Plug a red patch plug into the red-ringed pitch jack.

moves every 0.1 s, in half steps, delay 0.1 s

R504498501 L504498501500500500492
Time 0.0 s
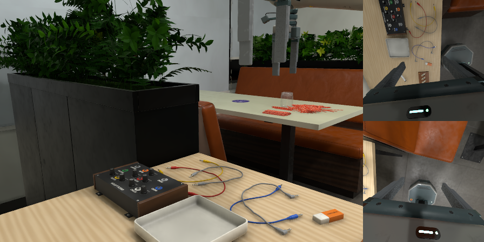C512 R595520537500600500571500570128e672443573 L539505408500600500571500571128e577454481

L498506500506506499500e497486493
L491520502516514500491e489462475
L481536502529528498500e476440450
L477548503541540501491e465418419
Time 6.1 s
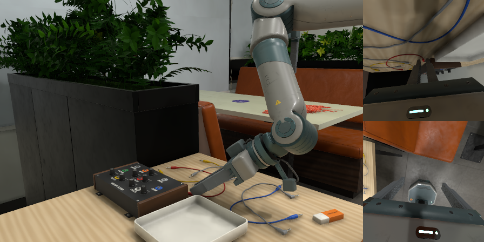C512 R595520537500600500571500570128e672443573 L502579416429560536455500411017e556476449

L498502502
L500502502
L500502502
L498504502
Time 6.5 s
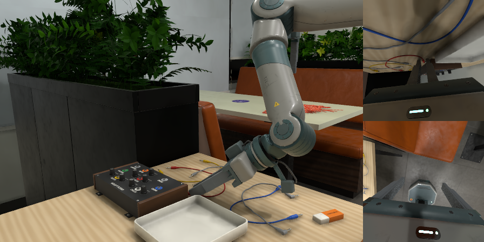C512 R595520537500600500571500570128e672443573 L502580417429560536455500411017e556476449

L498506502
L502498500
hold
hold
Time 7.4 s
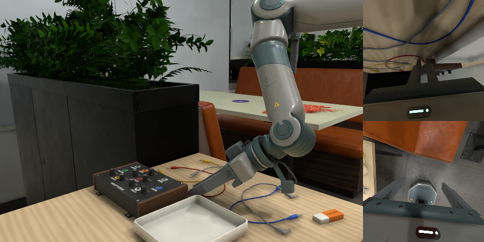C512 R595520537500600500571500570128e672443573 L502580417429560536455500411006e556477449

L502496500
hold
hold
hold
L502474500498500500500
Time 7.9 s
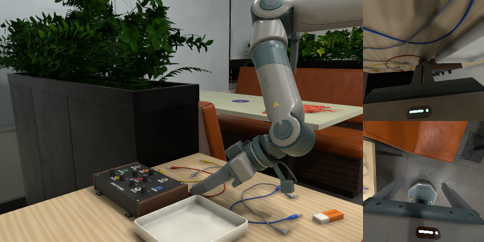C512 R595520537500600500571500570128e672443573 L502580417429560536455500411004e556477449

L502450500494500499500
L498430500480504500500e518442547
L494422501465510502500e531444572
L488428499452516506500e544468596
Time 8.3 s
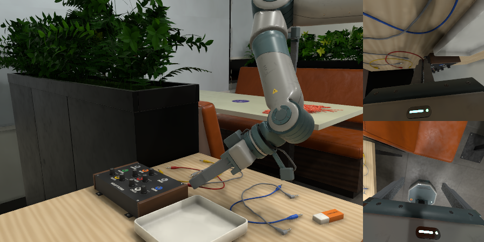C512 R595520537500600500571500570128e672443573 L501573417430563533454495411004e557472452

L482436498443520506500e556508609
L478448499441524506500e560526609
L475456501439526505500e555534594
L473462500440528503500
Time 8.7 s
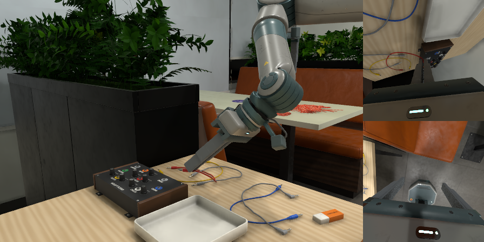C512 R595520537500600500571500570128e672443573 L498563416431570520443466425004e567470471

L473468502440530501500
L471472502441530499500
L471474504441532497500e540530550
L469476503442532495500
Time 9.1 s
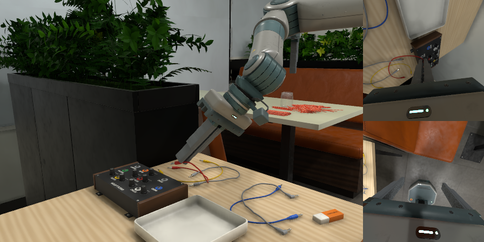C512 R595520537500600500571500570128e672443573 L494559417434574509433447447004e573474478

L469478503444534494500
L469480503444534492500e534558532
L468482505445534490500e531566525
L466484507445534490500
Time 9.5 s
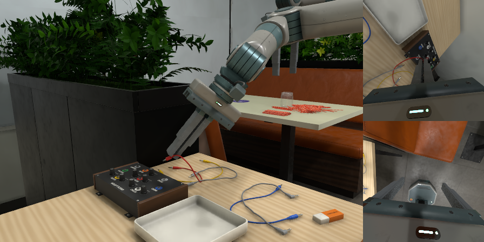C512 R595520537500600500571500570128e672443573 L488556417438578496423438483004e579482485

L466486507445536488500
L466488507448536486500
L468488507449536483500
L468490507449536483500
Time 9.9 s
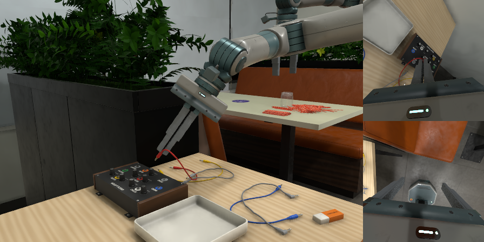C512 R595520537500600500571500570128e672443573 L482555418442580485419444517004e582490487

L468492507449538481500e501528494
L467496509449538479500
L469498510452538477500
L469502510452538475500
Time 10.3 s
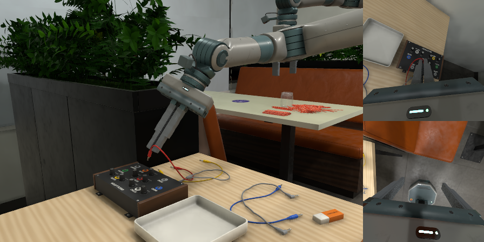C512 R595520537500600500571500570128e672443573 L477554420447581475419460544004e582493486

L471504510454538476500
L476510509457536474500
L477514509460534475500
L484522507470528479500
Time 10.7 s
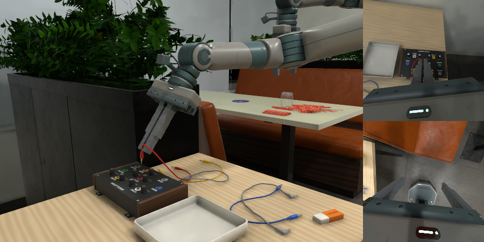C512 R595520537500600500571500570128e672443573 L472556421452580465427485567004e581498483

L491526504479520485500
L497520503490512492500
L500512500495508497500
hold
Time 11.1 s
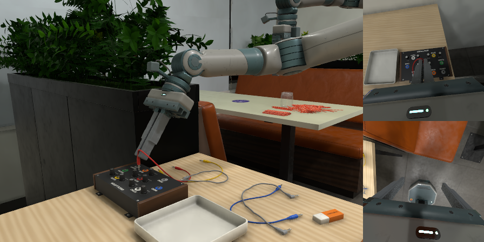C512 R595520537500600500571500570128e672443573 L470560422455580461434500575004e580502480

hold
L502498500500500500500
hold
hold
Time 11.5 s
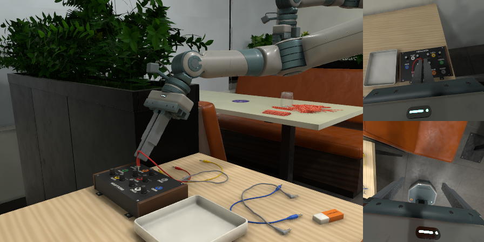C512 R595520537500600500571500570128e672443573 L470560422454580461435500576004e580503480

L504496499
hold
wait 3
L504498499498500500500
L506502499496500499500
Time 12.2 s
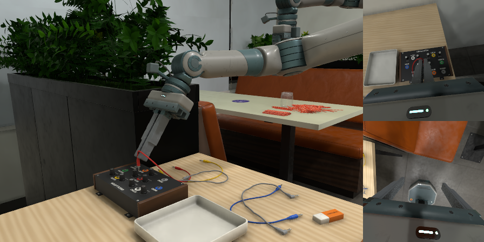C512 R595520537500600500571500570128e672443573 L470560422454580461435500576004e580503480

L506508499494500499500
L506510499
L504512499
L504512499
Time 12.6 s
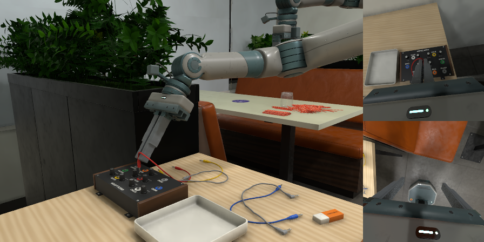C512 R595520537500600500571500570128e672443573 L470562422455579459435502576004e580504480

L504510499
L504508499500500502500
L502506500
L502504500
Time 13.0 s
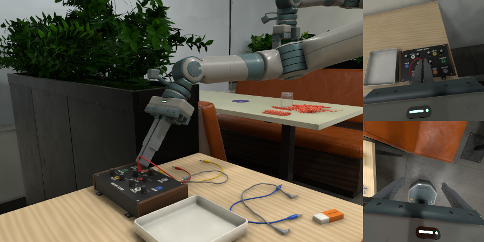C512 R595520537500600500571500570128e672443573 L470564422455579459435503576004e581506480

L502504500
L502504498
L504504499
L504504499
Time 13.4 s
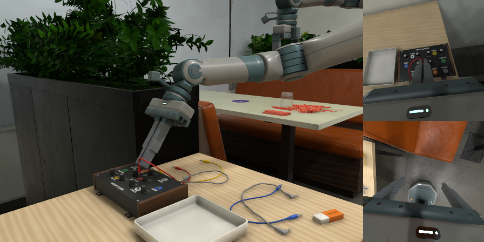C512 R595520537500600500571500570128e672443573 L470565422455579458435502576004e581507480

hold
hold
hold
L504506501
L504512501
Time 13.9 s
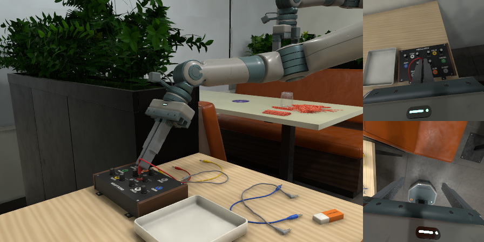C512 R595520537500600500571500570128e672443573 L470565422454579458435502576004e581507480

L504516499
L504520499
L502520498
L504522499
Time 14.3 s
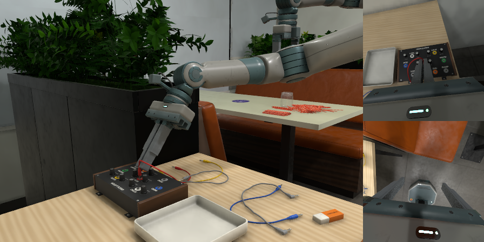C512 R595520537500600500571500570128e672443572 L470567422454578458435502576004e581508479

L504522501
hold
L502514498
hold
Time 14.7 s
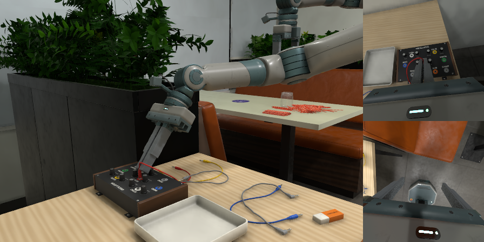C512 R595520537500600500571500570128e672443572 L470568422453578458435502576004e582509479

hold
L502506498
L502500498
hold
L504500499503500497510
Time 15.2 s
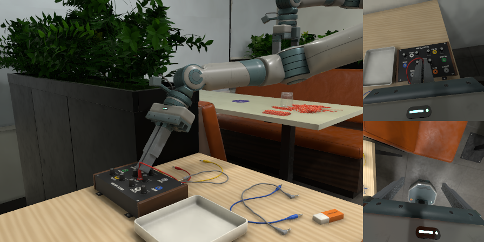C512 R595520537500600500571500570128e672443572 L470568422454578458435502576004e582509479

hold
L502496498500500500500
hold
hold
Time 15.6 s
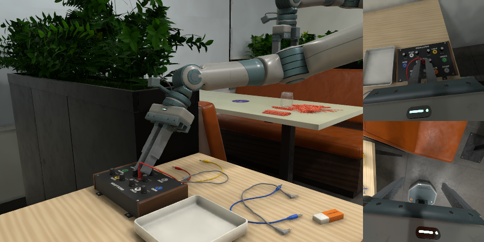C512 R595520537500600500571500571128e672443572 L470568422455579459435503576014e581508479

L504490501
L504486501
L504474501
L507460504
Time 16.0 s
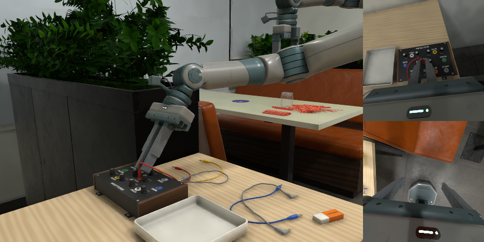C512 R595520537500600500571500570128e672443573 L470567422455579458435503576014e581508479

L514436509
L525416516500500500540
L551408519500500500540e528448551
L577412521500500500540
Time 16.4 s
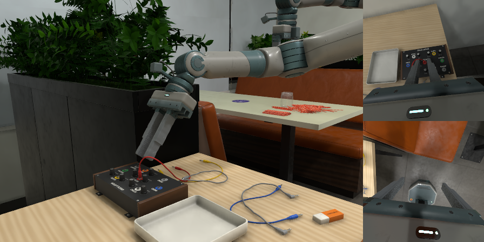C512 R595520537500600500571500570128e672443573 L472558424454579459435502576040e582504482

L596430519500500500540
L599450516500498500540
L576470510500498498540
L546486506498498498540
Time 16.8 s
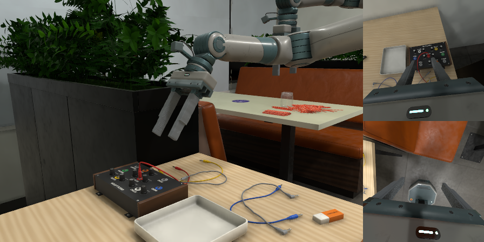C512 R595520537500600500571500570128e672443573 L486547427454579459435502576062e591497493

L520494500498498498540
L508498500498500500534
L504498499500500500500
hold
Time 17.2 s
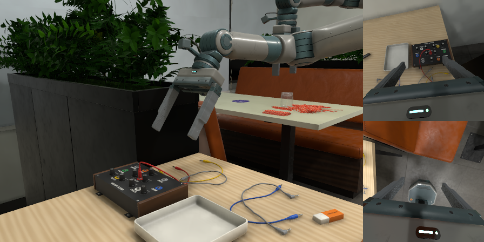C512 R595520537500600500571500571128e672443572 L490546427455579458435503576128e595496496

hold
hold
hold
hold
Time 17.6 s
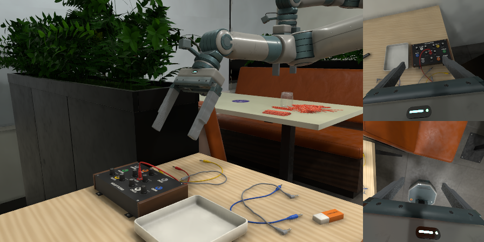C512 R595520537500600500571500570128e672443573 L490546427455579459435502576128e595496496

hold
hold
hold
hold
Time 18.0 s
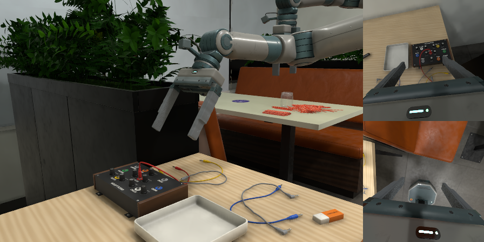C512 R595520537500600500571500570128e672443573 L490546427455579459435503576128e595496496

done
